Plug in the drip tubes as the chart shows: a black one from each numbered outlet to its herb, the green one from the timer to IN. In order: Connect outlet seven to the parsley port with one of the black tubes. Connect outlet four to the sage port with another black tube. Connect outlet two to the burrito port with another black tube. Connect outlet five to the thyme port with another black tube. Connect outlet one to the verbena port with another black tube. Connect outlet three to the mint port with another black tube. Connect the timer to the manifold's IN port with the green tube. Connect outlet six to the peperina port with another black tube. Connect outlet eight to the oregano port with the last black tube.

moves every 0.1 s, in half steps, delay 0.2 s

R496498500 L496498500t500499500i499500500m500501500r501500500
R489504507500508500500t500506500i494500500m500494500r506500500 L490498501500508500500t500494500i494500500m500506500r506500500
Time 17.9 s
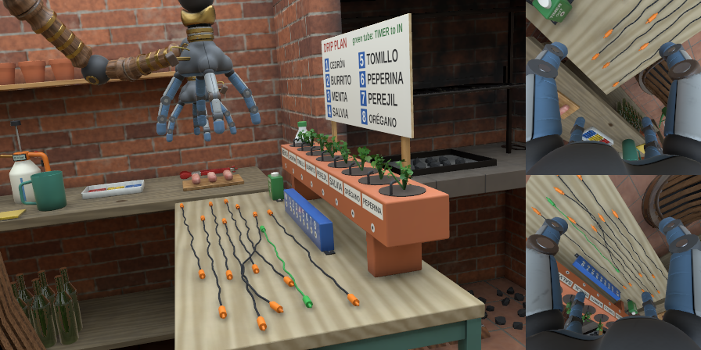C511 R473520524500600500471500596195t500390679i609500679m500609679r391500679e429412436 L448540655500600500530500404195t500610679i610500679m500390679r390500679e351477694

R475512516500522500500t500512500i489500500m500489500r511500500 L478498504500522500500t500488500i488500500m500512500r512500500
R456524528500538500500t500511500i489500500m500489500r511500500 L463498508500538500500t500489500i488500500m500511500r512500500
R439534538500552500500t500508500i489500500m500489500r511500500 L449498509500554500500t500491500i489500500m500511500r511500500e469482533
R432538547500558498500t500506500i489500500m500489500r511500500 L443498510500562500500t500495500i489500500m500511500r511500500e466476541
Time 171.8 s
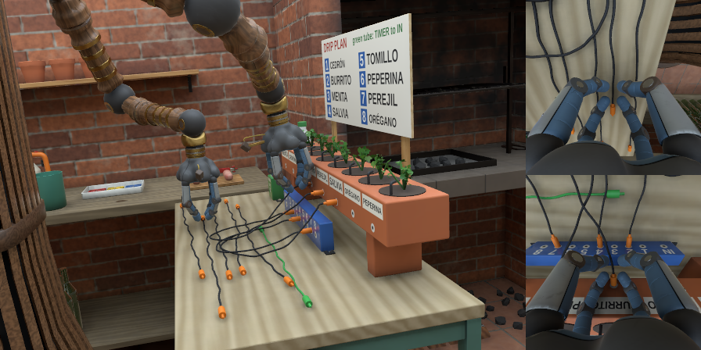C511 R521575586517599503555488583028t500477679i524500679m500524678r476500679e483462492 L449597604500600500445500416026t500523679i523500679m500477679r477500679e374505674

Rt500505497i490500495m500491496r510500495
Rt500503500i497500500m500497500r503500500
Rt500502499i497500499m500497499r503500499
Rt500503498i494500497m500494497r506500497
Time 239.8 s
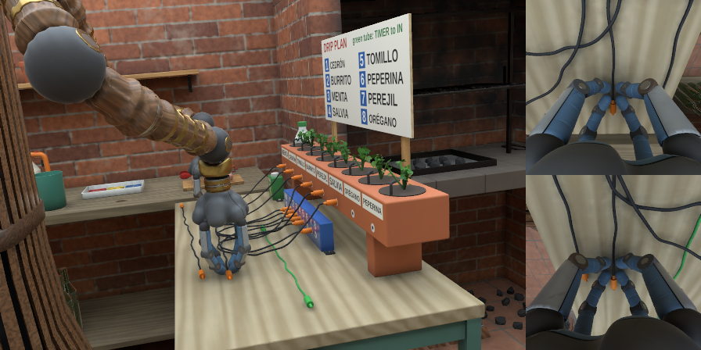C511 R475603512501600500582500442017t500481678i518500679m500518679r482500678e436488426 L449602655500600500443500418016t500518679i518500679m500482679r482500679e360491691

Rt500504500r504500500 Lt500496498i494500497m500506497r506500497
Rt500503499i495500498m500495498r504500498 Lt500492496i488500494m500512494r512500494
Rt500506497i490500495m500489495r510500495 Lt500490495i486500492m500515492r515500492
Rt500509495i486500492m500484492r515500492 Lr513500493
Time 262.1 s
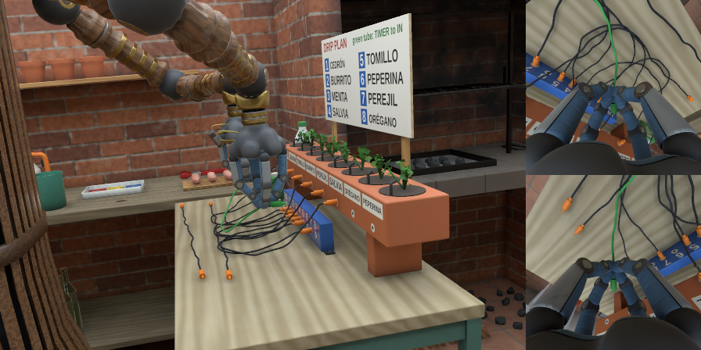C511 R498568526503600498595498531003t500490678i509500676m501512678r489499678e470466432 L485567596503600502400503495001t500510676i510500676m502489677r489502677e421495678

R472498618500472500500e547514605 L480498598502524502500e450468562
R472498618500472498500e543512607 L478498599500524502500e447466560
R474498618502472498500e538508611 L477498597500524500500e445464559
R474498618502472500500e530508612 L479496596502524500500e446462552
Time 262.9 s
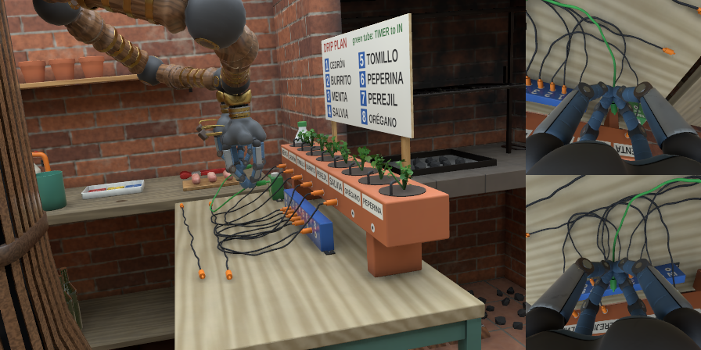C511 R487568580504600499573498569002t500490678i509500676m501512678r489499678e486470479 L476567639504600502406504533001t500510676i510500676m501489677r489502676e395480705

R485518603502476498500t500525481i466500472m499463470r536501470e494510606 L485516585502520500500
R496540589502478500500t500526481e485522595 L495540573500518500500
R509564572502482500500e479530584 L503562561500516500500
R519576559504486497500t500525482e473538575 L510574549502512500500
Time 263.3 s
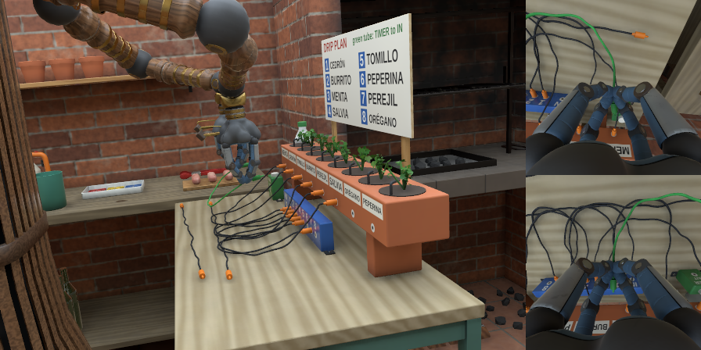C511 R484573603504600499558498581002t500490677i508501676m501512678r490499677e485472504 L474572659505600501412504548001t500510676i510500676m501489677r490502676e385474710

R522578548504488497500e469538566 L515574542502510500500
R527572531e472534551 L522568526
R532562514e476530534 L525560513
R527542501 L523542503502500498500
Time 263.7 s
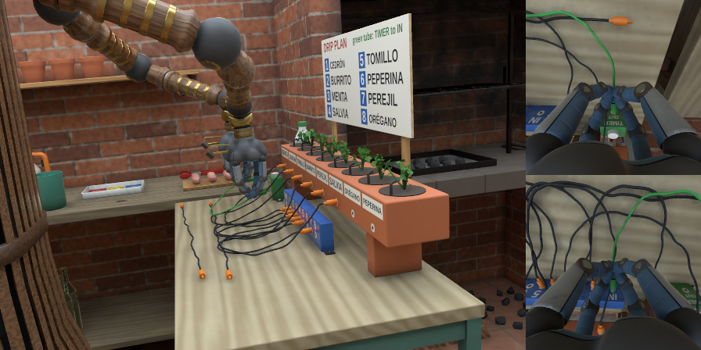C511 R489590615504600500551498586002t500490677i508501676m501512678r490499677e479479518 L478589669504600501416503554001t500510676i510500676m501489677r490502676e386479707

R518524496 L516522499
R509510494502500498500t500523484i469499476m499465473r533501474 L505506497
Rt500518488i476499483m499472480r526501481 L499500496t500481487i470500477m499533475r532498476
Rt500512493i484499490m499480488r519501488 Lt500486491i477500484m499526482r525498483
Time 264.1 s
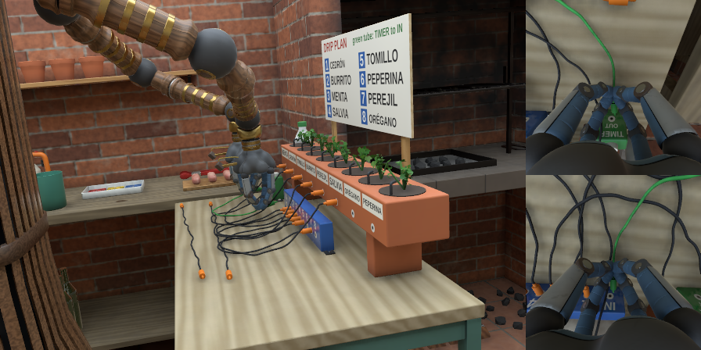C511 R493597616505600501551497586002t500490677i508501676m501512678r490499677e477482521 L482596670505600501416503554001t500510676i510500676m501489677r490502676e389483705

R500498498t500511494i486499491m499482489r517501490 Lt500491494i485500490m499518488r517498489
L500498498t500493496i487500492m499516490r515498491
Rt500513492i483500489m499480487r519501487
R499498496t500516490i479500486m499476484r523501484 L501498496
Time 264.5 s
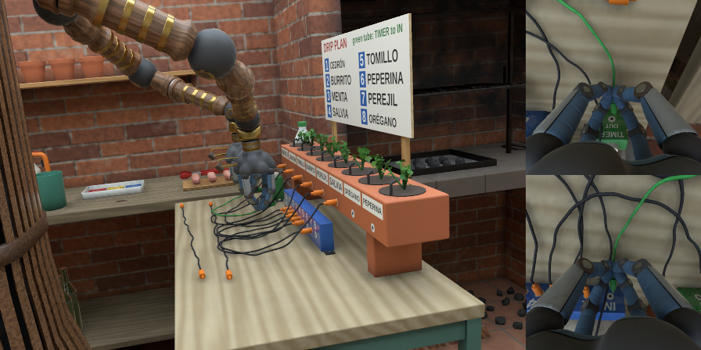C511 R493597616505600501551497586003t500489678i509500677m501512678r489499678e477482521 L481596670505600501416504554002t500510676i510500676m501489677r489502677e389483705

Rt500504501i499500503m499501501r498501501 L503498493t500492495i486500491
R499498496t500503501 L501498494
R499498496t500505500i497499501 L499498496
Rt500509500i492499501
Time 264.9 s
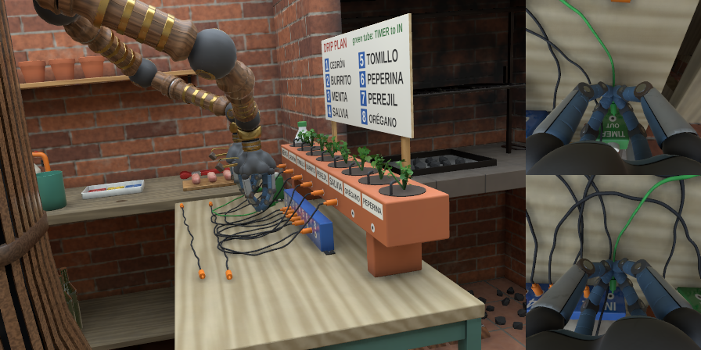C511 R494597616505600501551497586006t500489681i510501680m500515680r487500679e477482521 L482596669505600501416504554002t500510676i510500676m501489677r489502677e390483704

Rt500510499i492499500
Rt500515492i482498491m501484492r514500493
Rt500525482i464498478m501468480r530500481
Rt500534473i451497463m501457467r541499468
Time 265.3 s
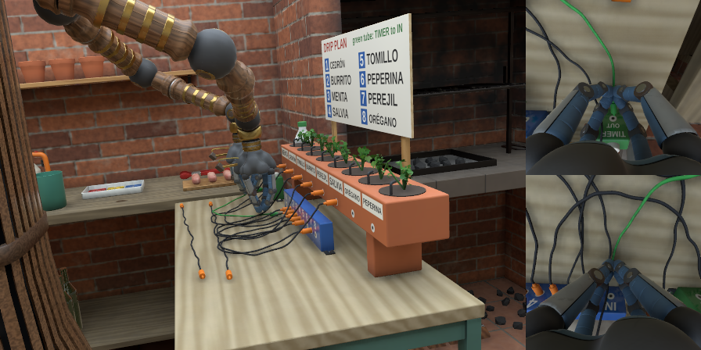C511 R494597616505600501551497586003t500491683i508503683m499514680r487501679e477482520 L482596669505600501416504554002t500510676i510500676m501489677r489502677e390483704

Ri451497462m502457467r540499468
Rr539500469
Rm502459467
hold
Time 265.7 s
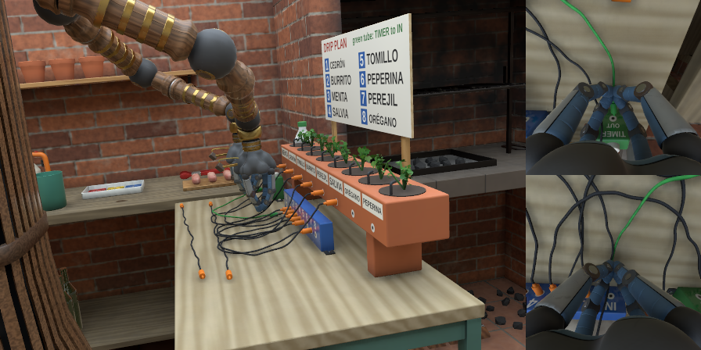C511 R494597616505600501551497586000t500491681i507502682m498511679r491500678e477482520 L482596669505600501416504554002t500510676i510500676m501489677r489502677e390483704

hold
hold
hold
hold
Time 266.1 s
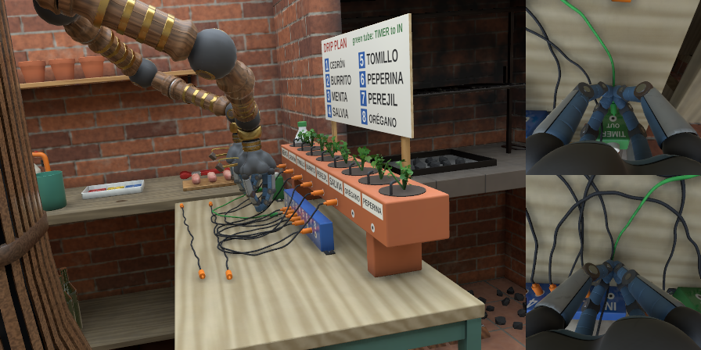C511 R494597616505600501551497586000t500491681i507502682m498511679r491500678e477482520 L482596669505600501416504554002t500510676i510500676m501489677r489502677e390483704

hold
hold
hold
hold
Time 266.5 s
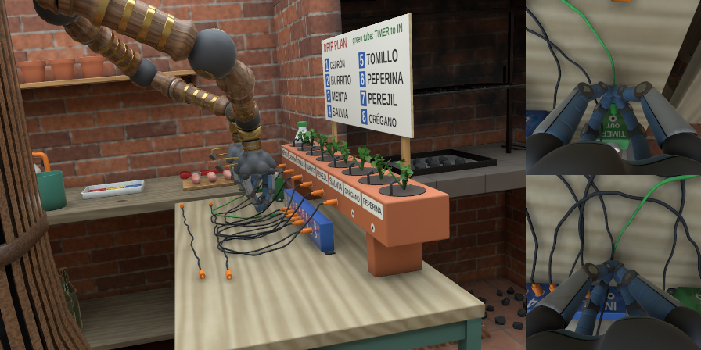C511 R494597616505600501551497586000t500491681i507502682m498511679r491500678e477482520 L482596669505600501416504554002t500510676i510500676m501489677r489502677e390483704

hold
hold
hold
hold
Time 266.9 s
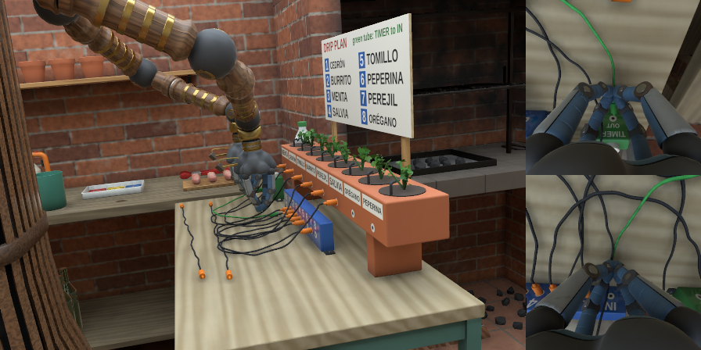C511 R494597616505600501551497586000t500491681i507502682m498511679r491500678e477482520 L482596669505600501416504554002t500510676i510500676m501489677r489502677e390483704

hold
hold
hold
hold
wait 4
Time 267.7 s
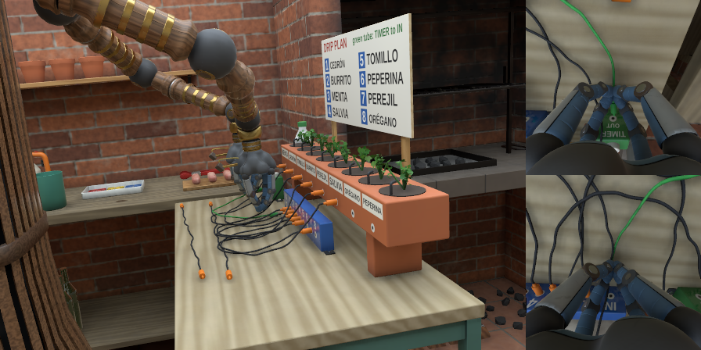C511 R494597616505600501551497586000t500491681i507502682m498511679r491500678e477482520 L482596669505600501416504554002t500510676i510500676m501489677r489502677e390483704

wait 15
R499500494
R499500488500502502500
R502502481500504502500
R503502477500504502500
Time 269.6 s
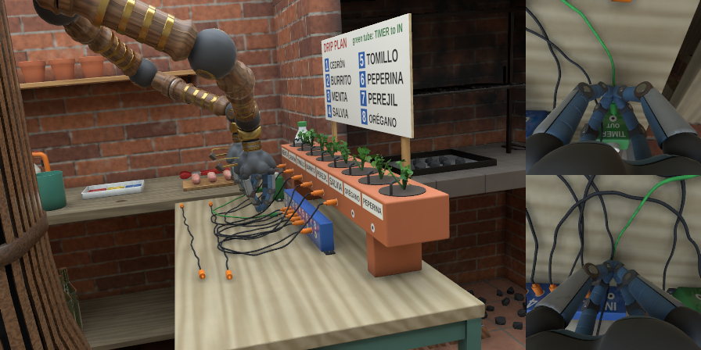C511 R494597615505600501551497586000t500491681i507502682m498511679r491500678e477483519 L482596669505600501416504554002t500510676i510500676m501488677r489502677e390483704

R503500475500504502500
R502498471500504502500
R500496471500504500500
R497490476500504500500
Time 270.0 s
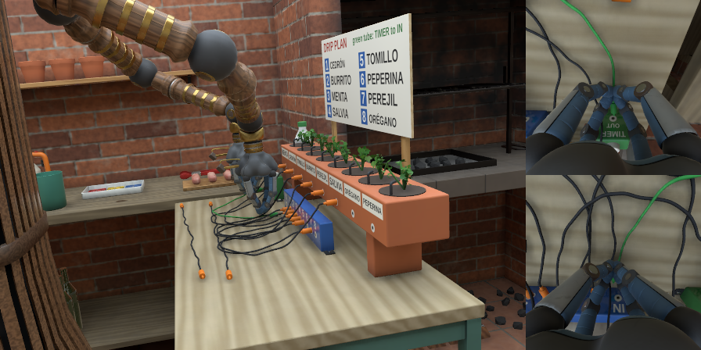C511 R495597610503600501554497584000t500491681i507502682m498511679r491500678e478484514 L482596669505600501416504554002t500510676i510500676m501488677r489502677e390483704

R493476485498502502500
R488466492499500504500e510482498
R482468502499500504500
R474476512499500504500i452498463
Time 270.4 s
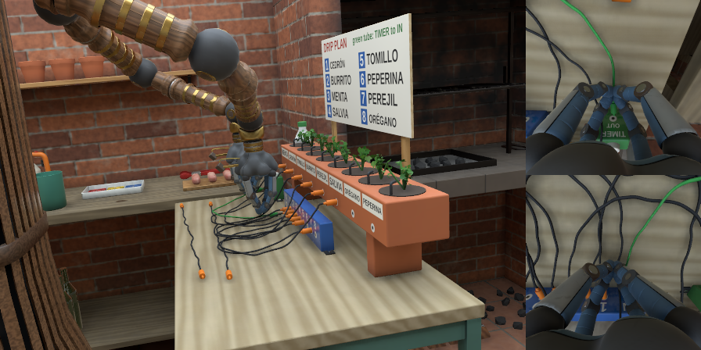C511 R494594606502600501556498583000t500491681i507502682m498511679r491500678e480482510 L482596669505600501416504554002t500510676i510500676m501488677r489502677e390483704

R470486525t500523483i467498477m502470477r528500479
R470492531t500501494i492499491m502493492r505501493
R473496528t500491497i514499496m501511499r488501500
R482498520t500486500i517501499m501513501r486502502
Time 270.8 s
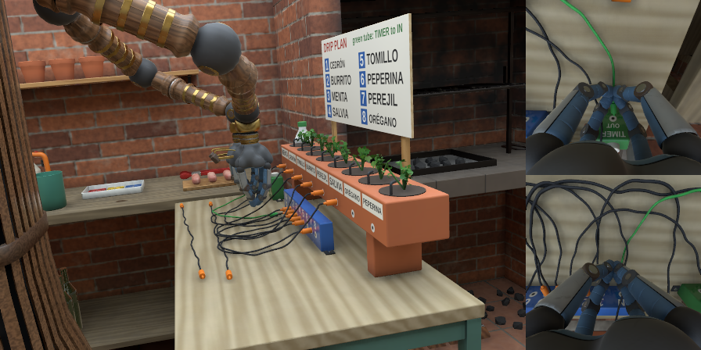C511 R489590610500600500556500583001t500490681i507501682m498511679r491499678e479481514 L482596669505600501416504554002t500510676i510500676m501488677r489502677e390483704

R489500508t500489500i515501499m500512502
Rm500506502
Rt500499499
Ri501499500
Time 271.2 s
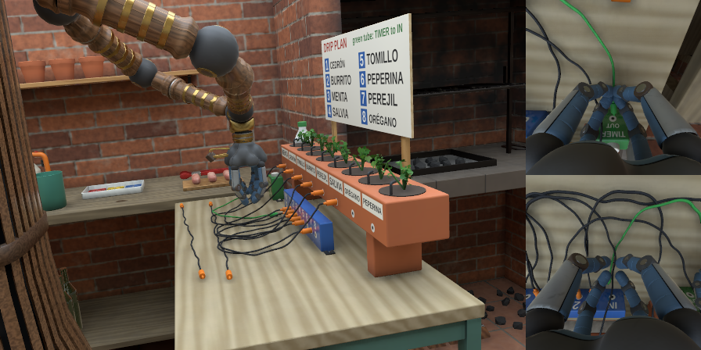C511 R485590615500600500556500583026t500477679i522501679m499523678r478500679e479481517 L482596669505600501416504554002t500510676i510500676m501489677r489502677e390483704

Ri500499500m501500500
Rt500501500i499499500m501499500r501499500 L502498500500502500500
L506500501
L513502501500504500500
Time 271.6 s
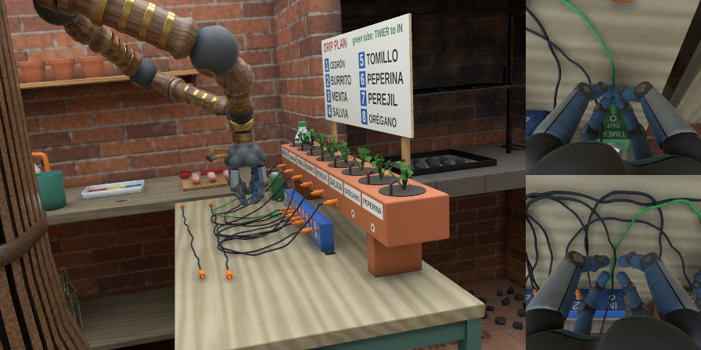C511 R485590614500600500556500583028t500476679i524501679m499524679r477500679e479481517 L482596669505600501416504554002t500510676i510500676m501489677r489502677e390483704

L516504501500504500500
L515504501500504500500
L510502500
L508502500
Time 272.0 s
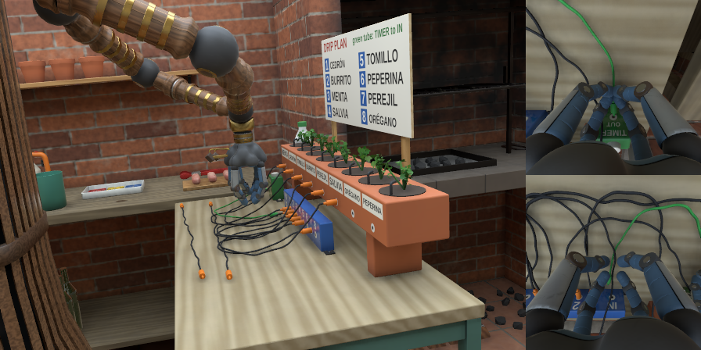C511 R485590615500600500556500583026t500477679i523500679m500523679r477500679e479481517 L485597670505600501418504557002t500510676i510500676m501489677r489502677e393483703

L508502500
L506498499501500496500
L506494499503500493500
L504490499502498491500
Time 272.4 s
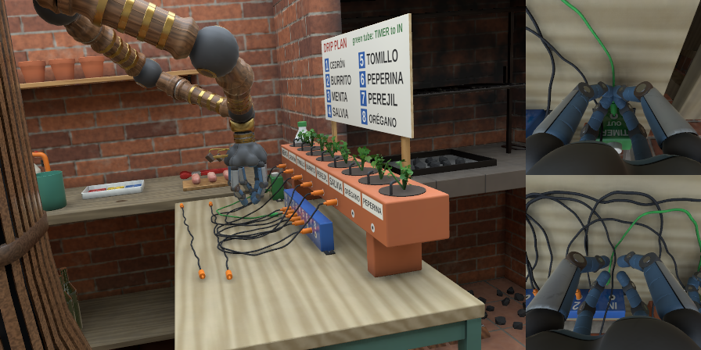C511 R485590615500600500556500583026t500477679i523500679m500523679r478500679e479481517 L488598670505600501418504557002t500511676i510500676m501489677r489502677e394484702

L506488499502498491500t500490494i484500490m498519488r518498489
L508490500502500489500t500487492i480500487m498522485r522498486
L511494502501500487500t500484490i477499484m498526482r525498482
L509496502502500489500t500482488i473499480m498529478r529498479
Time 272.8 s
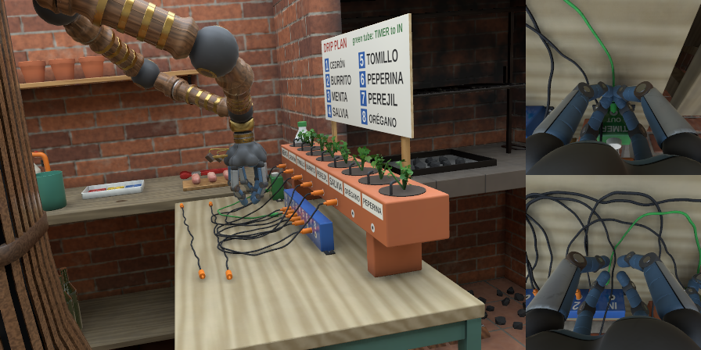C511 R485590615500600500556500583026t500477679i523500679m500523679r478500679e479481517 L489597670511599502418508557002t500511676i510501676m502489677r489502677e391484703

L509496502t500479486i470499477m498532475r532498476
L508496500501500496500t500477483i467499473m498535471r535497472
L508496500
hold
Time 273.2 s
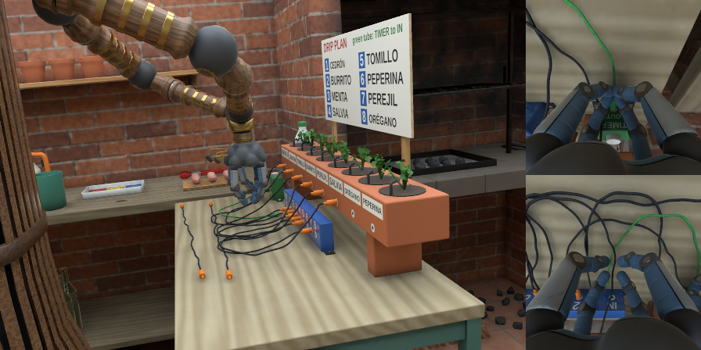C511 R485590615500600500556500583026t500477679i523500679m500523679r478500679e478482517 L490596671516599503419511557001t500511677i510501676m502490677r490503676e389485703

hold
L511496502501500496500
L513496503503500493500
L517496503502500489500
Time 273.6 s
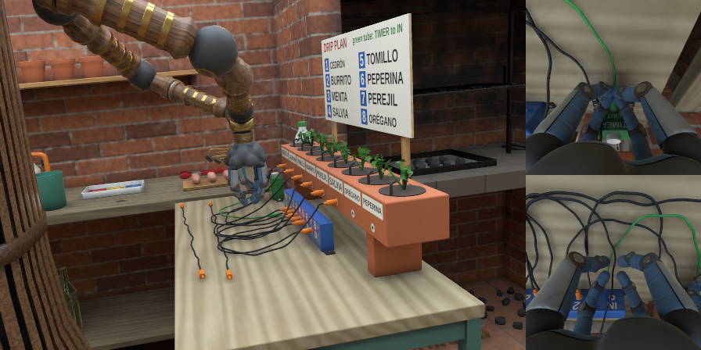C511 R485590614500600500556500583026t500477679i523500679m500523679r478500679e478482517 L490596671517599503419512557001t500511676i510501676m502490677r490503676e389485703

L519498502502498489500
L521496504502498489500
L519496504502500491500m497534472
Lt500479486i471498478m497530477r530497477
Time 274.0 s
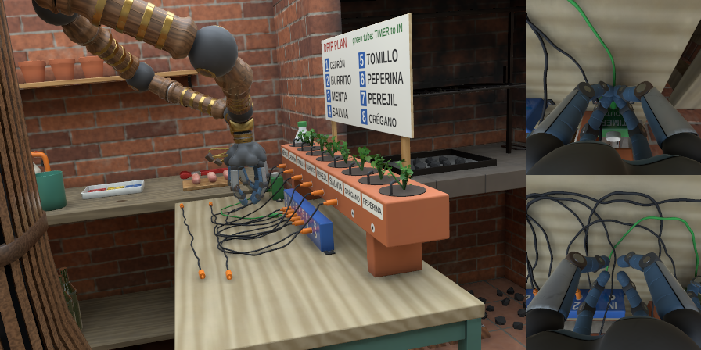C511 R485590614500600500556500583026t500477679i523500679m500523679r478500679e478482517 L492596671522597504419516556001t500511676i510502676m503491676r490503676e387487703

L517496505t500483489i475498483m497525482r525497482
L517496505501500496500t500486492i480498487m497520486r520497487
Lt500490494i485498491m497515490r515496490
Lt500493497i491497495m496509495r509496495
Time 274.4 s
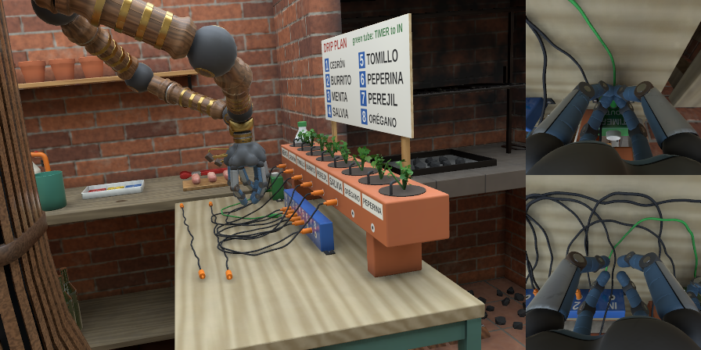C511 R485590614500600500556500583026t500477679i523500679m500523679r478500679e478482517 L492596671523597505419516557001t500512677i510503676m504491676r490504676e387487703

R498498498500502500500t500502500i498500500m500498500r502500500 L513498503t500497498i496496498m496503498r504496498
R492502500500508500500t500503499i496500498m500495498r505500498 L504498501i496496498m496502499r503496498e502496502
R484508501500516500500t500502500i498500500m500498500r501500500 L496498499t500496498
R475514505500528500500e490512512 L496498499t500499499i499496499m496499500r500496499
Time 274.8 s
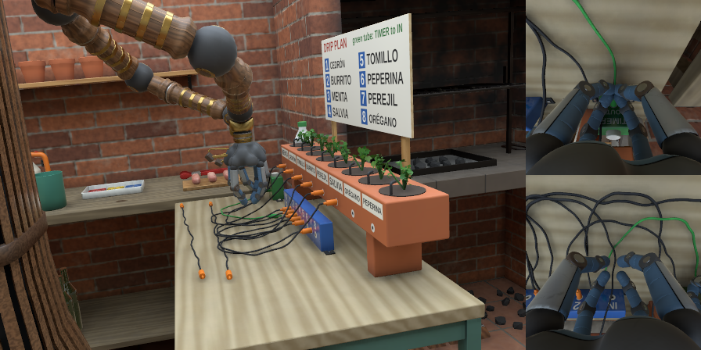C511 R485590615500600500558500581023t500479679i521500678m500521679r479500679e478482517 L492596671524597505419517557003t500514678i512505677m504491676r489504677e387486703

R465516507500538500500e488516513 L498498498t500505500i506496500m496492501r494497500
R460516506500542500500e484522512 L498498498t500509501i510496501m497488502r490497501
R462516506500540500500e482524510 Li510496502m497488502r489497502
R470514504500532500500e485518507 Li508498502m496488503r490497502
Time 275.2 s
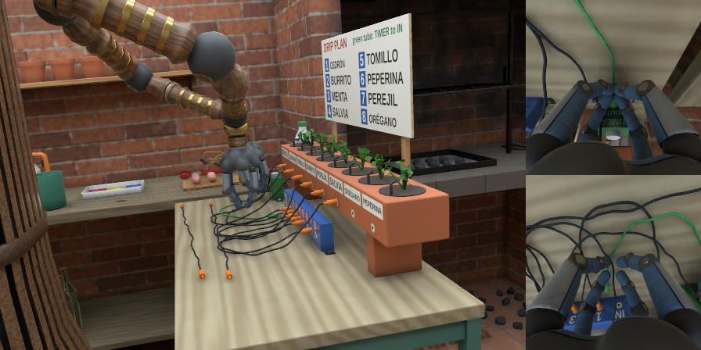C511 R478594616500600500577500563022t500480679i521500679m500521679r479500679e476486519 L491596671524597505420517557012t500518678i516501677m503486676r484502677e385486704

R480508502502522500500 L499496496i503499501m496491502r496499501
R490504500502510500500 L495486497
R496500499 L491472496m498495502r501501500
R498498498500500500500 L487452495499500506500
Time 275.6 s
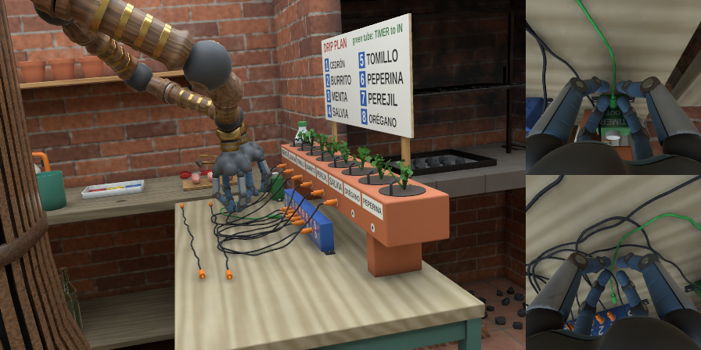C511 R474596618500600500587500549022t500480679i521500679m500521679r479500679e474489519 L491596671525597505420518557027t500522679i523500679m500476678r476499679e385486704

L483436495497500513500m499499501
L479424496496496521500m501503499
L474420495495490526500m501504499e536446515
L464440493494478522500e517464511
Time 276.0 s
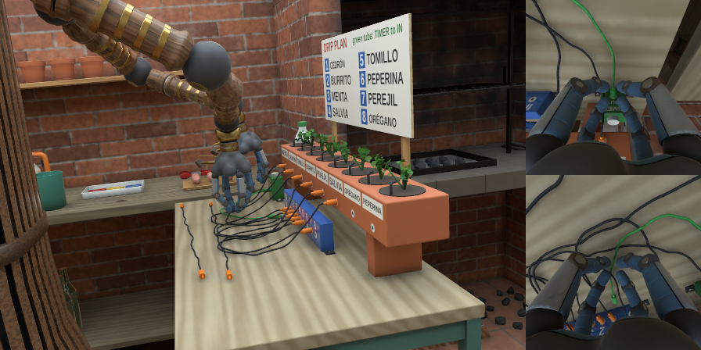C511 R473596618500600500587500549022t500480679i521500679m500521679r479500679e474489520 L487583671516599504418512556029t500522679i523500679m499473680r477500679e386479708

L454468493495466513500e487494507
L444484495496460509500m501501500e468510505
L440488496497456507500e462516502
L442490496499454504500e459518500
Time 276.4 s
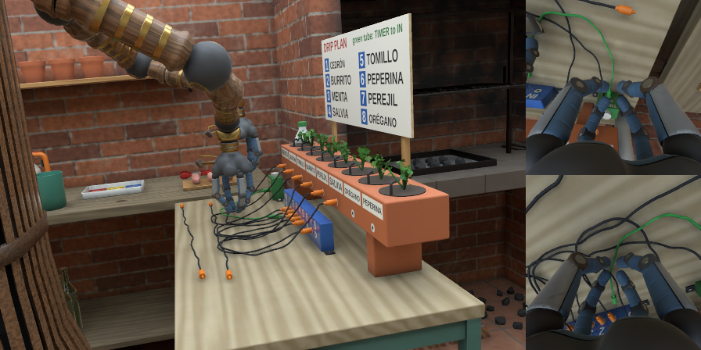C511 R474596618500600500587500549022t500480679i521500679m500521679r479500679e474489519 L478574670505600502406504535026t500522679i523499679m499477679r477500679e383475710

L446492495499454504500
R499498496 L446492495497456505500
L446492497497458505500
L457492499498466502500
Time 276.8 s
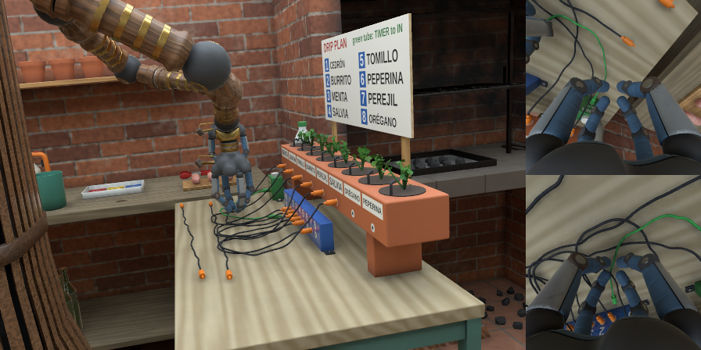C511 R473596618500600500587500549022t500480679i521500679m500521679r479500679e474489519 L465572669502600501400502501026t500522679i523499679m500477679r477500679e371479710

L469494498498476502500
L483496497498486502500
hold
hold
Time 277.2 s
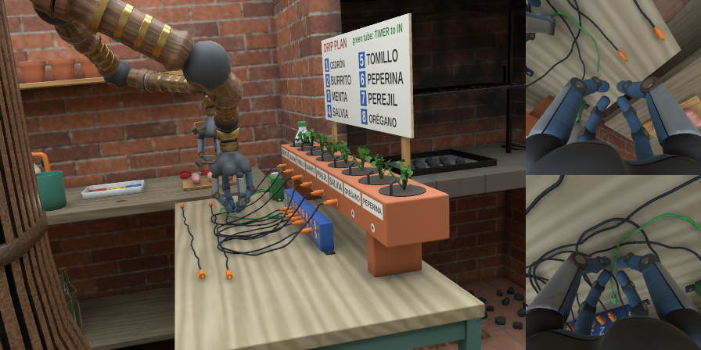C511 R473596618500600500587500549022t500480679i521500679m500521679r479500679e474489519 L458571669500600500402500481026t500522679i523499679m500477679r477500679e364482710

R498504498500510498500m500499500r501500500
R498508498500522498500t500503499i495500498m500494498r505500498 L498498498
R498514498500528500500t500501500i499500500m500499500r502500500
R498518498500528500500t500503499i495500498m500495498r505500498
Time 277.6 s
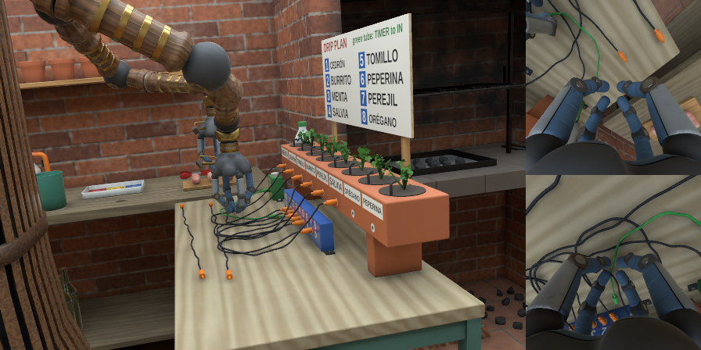C511 R473597618500600500591500542019t500480679i520500679m500519679r480500679e473490520 L459571669500600500402500480026t500522679i523499679m500477679r477500679e364482710

R498520498500520500500t500499501i501500501m500502501r499500501
R500516500t500498501i503500501m500503501r497500501
R499512504502496498500
R498508511502490498500
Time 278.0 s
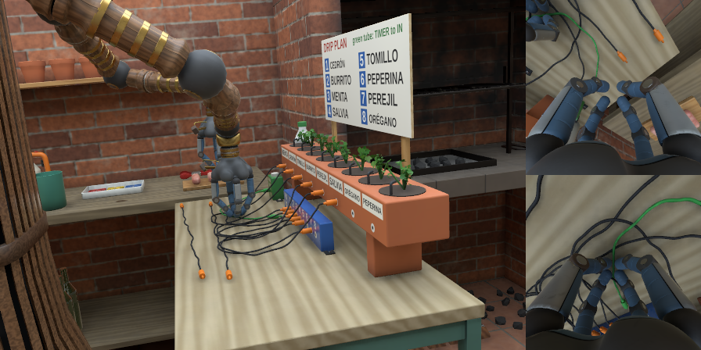C511 R474602618500600499596500528018t500481679i518500678m500518679r482500678e470494521 L458571670500600500402500481026t500522679i523499679m500477679r477500679e364482710

R501502516500486500500e496490529
R502502520500482500500t500497500i502500500m501503500r497500500e495488536
R505502523500480500500t500496500m501504500r497501500
R507502525502478500500t500496500i503499500m501505500r497501500
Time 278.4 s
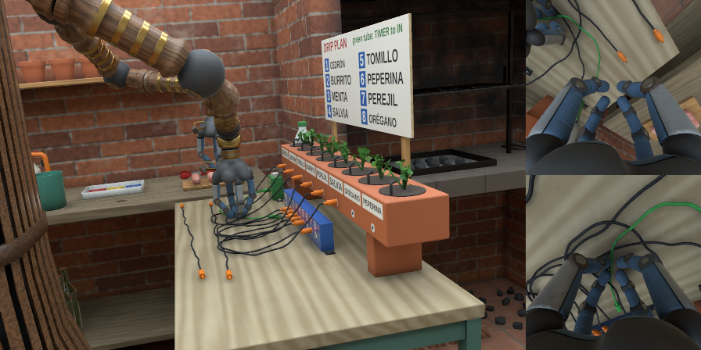C511 R474602621500600499593500537020t500480679i520500678m499520679r479499679e470492525 L458571669500600500402500481026t500522679i523499679m500477679r477500679e364482710

R509500525502478500500t500496500i504499500m500505500r496501500
R513500522500480500500i504500501m500504501
R518500519500482498500t500498501i502500501m500502501
R522500516502484498500t500502499i497500499m500498499r503500499
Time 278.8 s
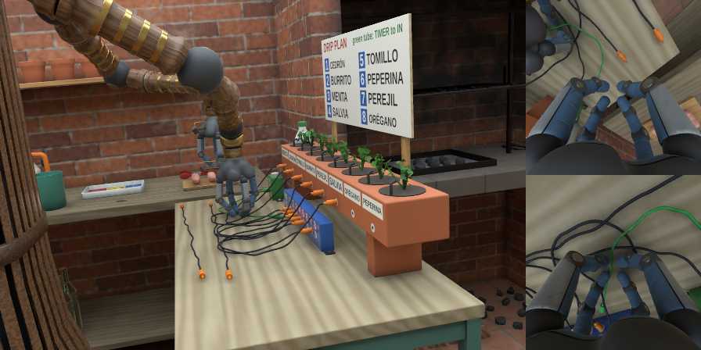C511 R476603627500600499586501552029t500475678i523500678m500524678r476500678e468490532 L459571669500600500402500481026t500522679i523499679m500477679r477500679e364482710

R525500511502486500500t500506497i492501496m500492496r509500496
R528500508502490500500t500510495i487501493m500487493r515500493
R524498505i489500494m500488494
R515496503500498498500i493500497m500493497
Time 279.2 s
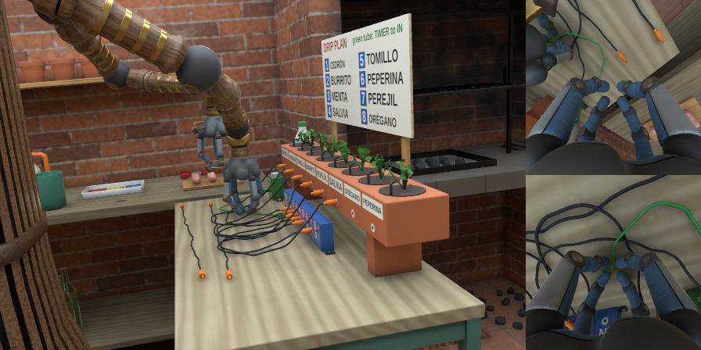C511 R482603631500600500580500560017t500480676i516500675m500518675r483500675e466489536 L459572670500600500402500481026t500522679i523499679m500477679r477500679e364482710

R508496498500498498500t500493505i511500506m500510506r489500506
Rt500492505i514500507r486500507
Ri512500506r489500506
Ri504500502r496500502
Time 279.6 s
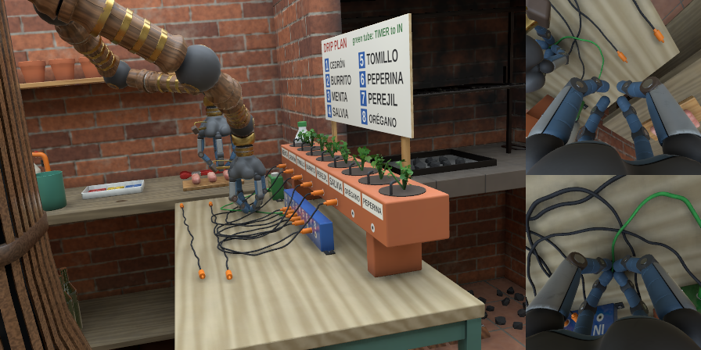C511 R485603631500600499579500561021t500479678i520500677m500520677r480500677e466489538 L458571670500600500402500481026t500522679i523499679m500477679r477500679e364482710

R498500498t500498501
R500500500500506500500t500498501i502500501
R502500502500516500500r499501500e493496514
R505502503502526500500
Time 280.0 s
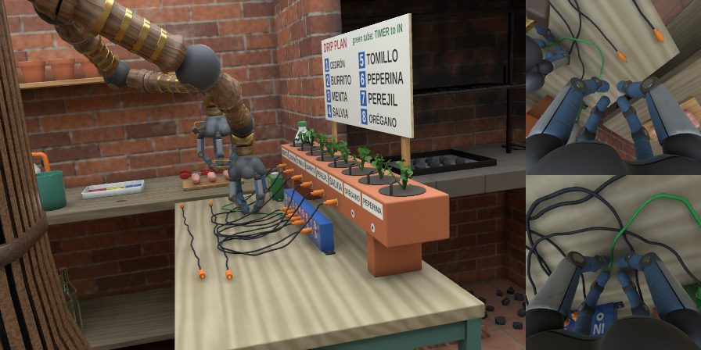C511 R485602631500600499580500560027t500477679i523500679m500523679r477499679e466489538 L459571669500600500402500481026t500522679i523499679m500477679r477500679e364482710

R508502507502534500500
R508502507500538500500
R508502507500538500500i501501500
R507502505500530498500
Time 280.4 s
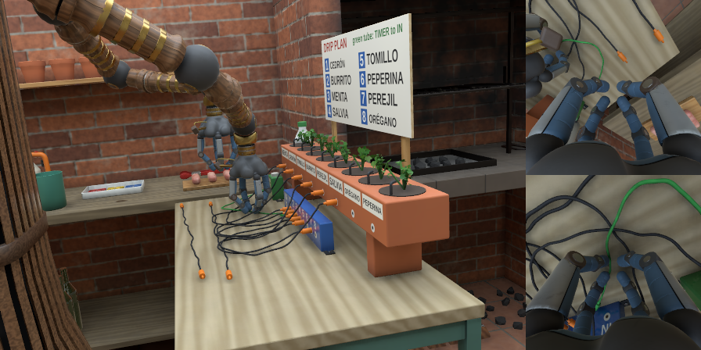C511 R486602633500600500592500540028t500476679i524499679m500523679r476500679e464489540 L458571669500600500402500481026t500522679i523499679m500477679r477500679e364482710

R502502502502520498500
R500502500502510498500
hold
hold
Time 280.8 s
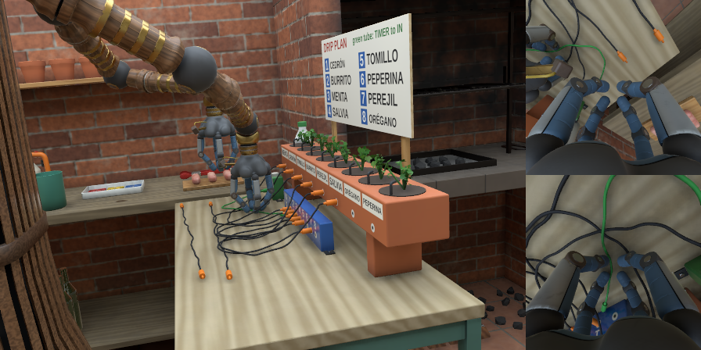C511 R488602634500600500597500524028t500476679i524500679m500523679r476500679e463489541 L458571670500600500402500481026t500522679i523499679m500477679r477500679e364482710

Ri499500500
Rt500502500i497500500m500499500r502500500
Rt500503498i496500498m500496498r504500498
R497504496t500507497i491500496m500491496r510500496
R497504495t500510495i487500493m500486493r514500493
R497502495i489500494
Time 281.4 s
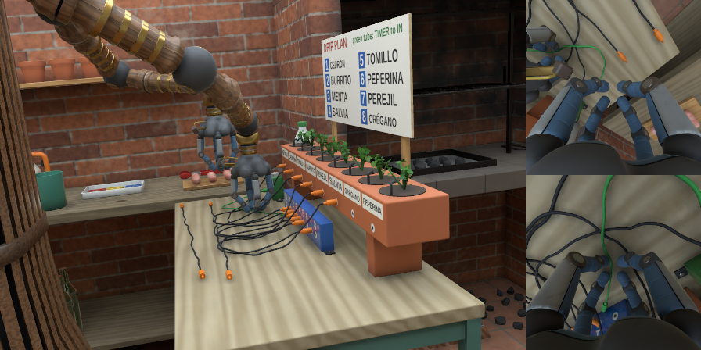C511 R488603634500600500597500524023t500478678i521500678m500521678r478500678e463490541 L458571670500600500402500481026t500522679i523499679m500477679r477500679e364482710

hold
R497498496t500500501i500500501m500500501r500500501
Rt500498502i503500502m500503502r497500502
R497498496500500502500t500499501i501500501m500500501r499500501
